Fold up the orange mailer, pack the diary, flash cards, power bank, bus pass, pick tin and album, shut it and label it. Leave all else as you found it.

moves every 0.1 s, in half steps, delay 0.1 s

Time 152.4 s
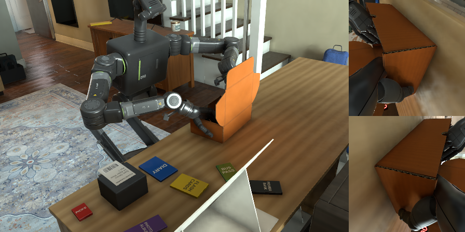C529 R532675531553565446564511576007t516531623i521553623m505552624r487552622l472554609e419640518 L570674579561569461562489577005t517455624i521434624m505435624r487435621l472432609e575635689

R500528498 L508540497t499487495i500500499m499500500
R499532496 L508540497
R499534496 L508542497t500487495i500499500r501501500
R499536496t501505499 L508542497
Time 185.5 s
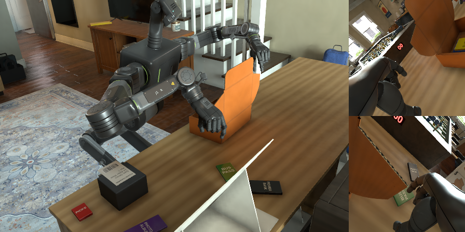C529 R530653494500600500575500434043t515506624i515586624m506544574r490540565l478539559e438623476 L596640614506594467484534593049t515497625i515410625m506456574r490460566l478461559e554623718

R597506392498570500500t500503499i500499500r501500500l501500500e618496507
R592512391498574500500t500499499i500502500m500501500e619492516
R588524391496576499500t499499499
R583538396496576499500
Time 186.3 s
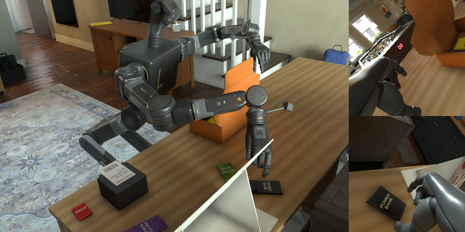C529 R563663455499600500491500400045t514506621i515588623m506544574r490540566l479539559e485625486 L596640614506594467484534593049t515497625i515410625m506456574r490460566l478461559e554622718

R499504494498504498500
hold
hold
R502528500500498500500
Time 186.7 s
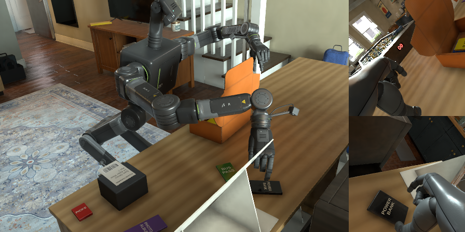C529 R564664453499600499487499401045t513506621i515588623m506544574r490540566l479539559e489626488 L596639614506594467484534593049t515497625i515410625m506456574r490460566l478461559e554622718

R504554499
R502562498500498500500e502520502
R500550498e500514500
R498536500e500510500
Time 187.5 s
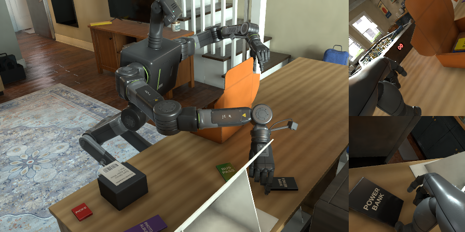C529 R565677453500600499488499401045t513506621i515588623m506544574r490540566l479539559e489631488 L596639614506594466485534593049t515497625i515410625m506456574r490460566l478461559e554623718

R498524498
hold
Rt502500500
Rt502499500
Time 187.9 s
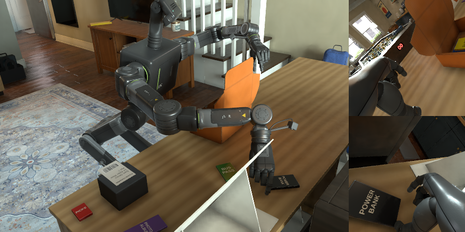C529 R566677453501600501488501401045t514507621i515588623m506544574r490540566l479539559e489632489 L596640614506594466484534593049t515497625i515410625m506456574r490460566l478461559e554623718

Rt501499500
R494502499t500499500
R496470499
R498438500t500499500
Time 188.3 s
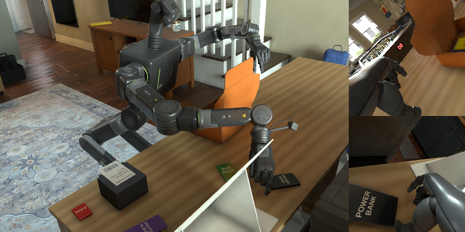C529 R565677453500600501488501401045t516506621i515588623m506544574r490540566l479539559e489632488 L596640614506594467484534593049t515497625i515410625m506456574r490460566l478461559e554623718

R498416502t499500500
R494436503
hold
Rt499500500
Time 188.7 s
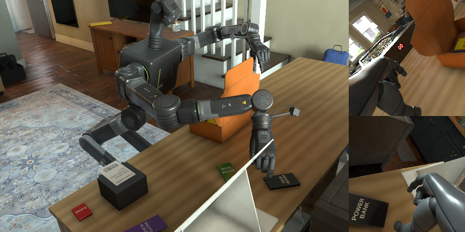C529 R565664453500600499488499401046t515506621i515588623m506544574r490540566l479539559e489626488 L596639614506594466485534593049t515497625i515410625m506456574r490460566l478461559e554623718

hold
R498502500
R507500505500494500500i500499499
R534500516500482500500t500501500
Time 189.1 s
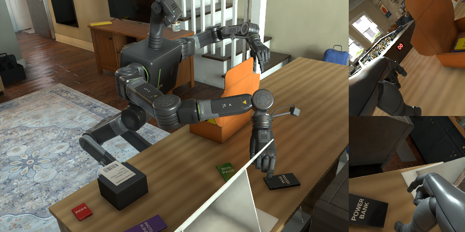C529 R566664453499600499489499401046t514506621i515588622m506544574r490540566l479539559e490626488 L596639614506594467484534593049t515497625i515410625m506456574r490460566l478461559e554623718

R562502526500470500500e538488525
R577502532500462500500
R570502529500464498500
R541500517
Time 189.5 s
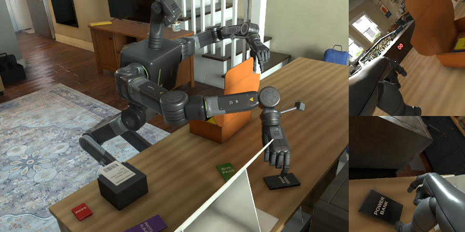C529 R578664458499600499509499400044t514506621i515587622m506544574r490540566l479539559e496625492 L596640614506594467484534593049t515497625i515410625m506456574r490460566l478461559e554623718

R511500505500492498500
hold
R496502499t501500500
hold
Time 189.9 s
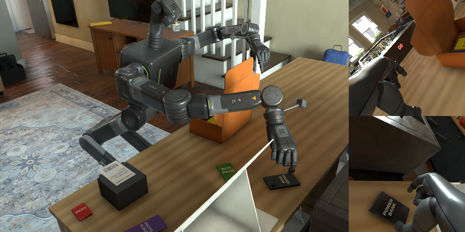C529 R581664459500600499516499401044t514506621i515587622m506544574r490540566l479539559e498625494 L596639614506594467485534593049t515497625i515410625m506456574r490460566l478461559e554623718

hold
R498528500500502500500
R498552500
R496562501500502500500
R496552501
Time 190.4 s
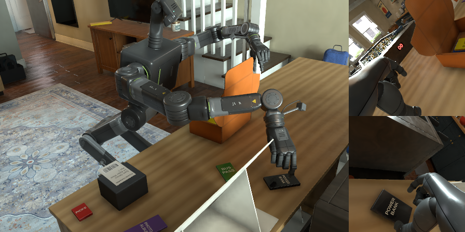C529 R581669460500600499515499401044t515506621i515587622m506544574r490540566l479539559e498627494 L596640614506594467484534593049t515497625i515410625m506456574r490460566l478461559e554623718

R496540501
R498532500
R498526500
R498524500
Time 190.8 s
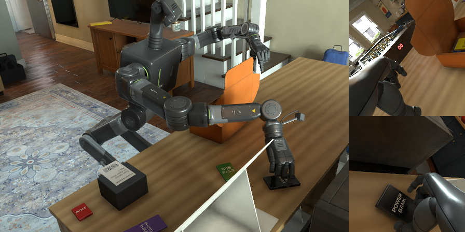C529 R581678460500600499514499401044t515506621i515587622m506544574r490540566l479539559e498632495 L596639614506594467484534593049t515497625i515410625m506456574r490460566l478461559e554623718

R498516500
hold
Rt499500500
hold
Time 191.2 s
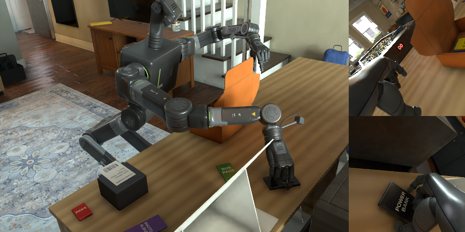C529 R581680460500600499514499401044t514507621i515587622m506544574r490540566l479539559e498633495 L596640614506594467484534593049t515497625i515410625m506456574r490460566l478461559e554623718

hold
R496512499t501503494i500495492
R496520499t501505492
R496520499t501505492i500497494
R498516498t501505493i500504504
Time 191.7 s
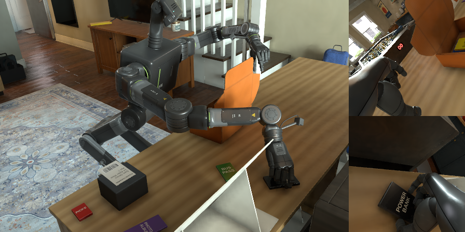C529 R581681460500600499514500401038t515510614i515582614m506544574r490540566l479539559e498634495 L596640614506594467484534593049t515497625i515410625m506456574r490460566l478461559e554623718

Rt501504496i500502504
Rt500504501i500496499m500500499
Rt499506502i501492496m500500497r500500497l500500498
Rt499508502i501488496
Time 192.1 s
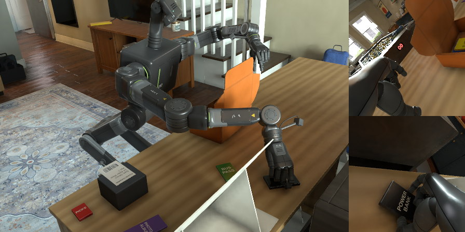C529 R581682459500600498514498401035t515513612i515582614m506544573r490540565l479539559e498634495 L596640614506594467484534593049t515497625i515410625m506456574r490460566l478461559e554623718

Rt500509500i501490498m500500497r500500497l501500497
R496506501i501490497m500500497r500500497l501501497
R496494501m500500497e502486500
R496480499m500500497r500500497l500500498
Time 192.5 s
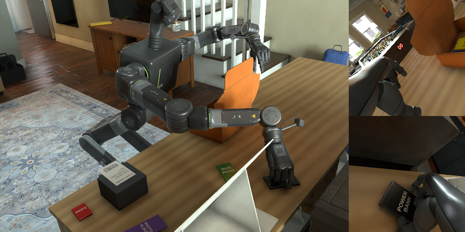C529 R581682460500600499514499401034t515513612i515581613m506544570r490540562l479539556e498634495 L596640614506594467484534593049t515497625i515410625m506456574r490460566l478461559e554623718

R498456498m500500497r500501497l500500498
R496436501
R496410501500494500500t501510498m500500497r500501498l500501498
R496388503500486500500
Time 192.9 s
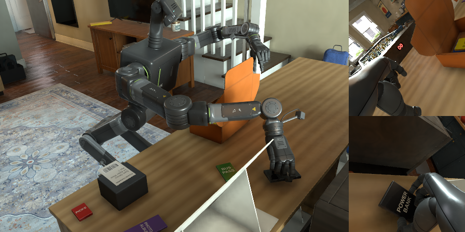C529 R581673460500600499515499401035t514512613i515580613m506544566r490541559l479540553e498630494 L596640614506594467484534593049t515497625i515410625m506456574r490460566l478461559e554623718

R493370505500476500500i502492499m500500497r500501498l500501498e482434488
R485360508500470500500e478430487
R480356513500466500500e476430489
R474356520500464500500m500501499r499501499l500501499e477434493
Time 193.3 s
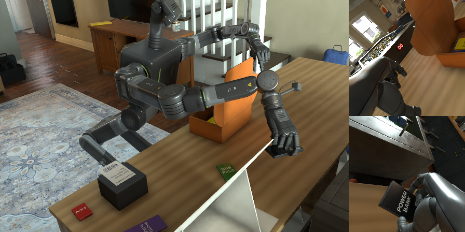C529 R580646461500600499531499405035t515513612i516581613m506544563r490542557l478541551e495618492 L596639614506594467484534593049t515497625i515410625m506456574r490460566l478461559e554623718

R471362524500464500500e473436495
R465362527500464500500
R456366534500460500500
R445374544502456500500
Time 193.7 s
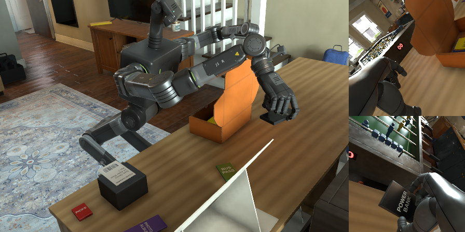C529 R574618466500600498554499416035t515513612i516581613m506545562r490542556l478542551e489606490 L596640614506594467484534593049t515497625i515410625m506456574r490460566l478461559e554623718

R425406560502446500500
R409442575500442500500e427492467
R396476584500446500500e416506463
R389492593502454502500
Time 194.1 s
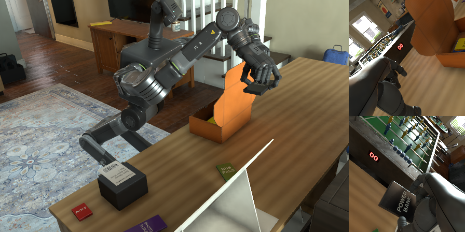C529 R556600481501600498583498445035t515513612i516581613m506545562r489542556l478542551e473601484 L596639614506594466484534593049t515497625i515410625m506456574r490460566l478461559e554623718

R386504598502460502500
R388508598502460502500
R389524593502456502500
R396546586502450502500
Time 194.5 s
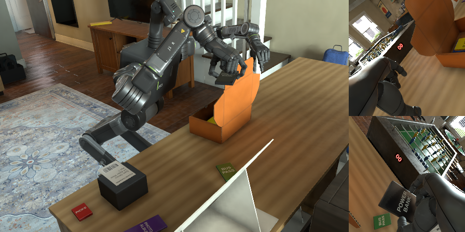C529 R537601498502600498594498467035t515513612i516581613m506545562r489542556l478542551e462605480 L596640614506594467484534593049t515497625i515410625m506456574r490460566l478461559e554623718

R414582570503454504500e415550483
R431610556504460503500e408554490
R443630544504466503500e401558497
R451638539504466501500e394552506
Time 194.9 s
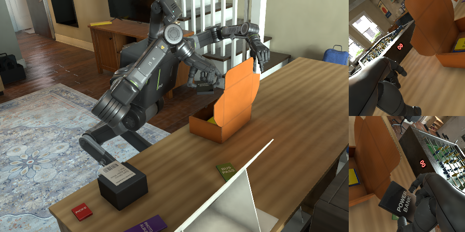C529 R520620512501600498600499500035t515513612i516581613m506545562r489542556l478542551e440617477 L596639614506594467484534593049t515497625i515410625m506456574r490460566l478461559e554623718

R456642536502466502500
R462640535502464502500
R477618537502456500500
R497590541502450500500
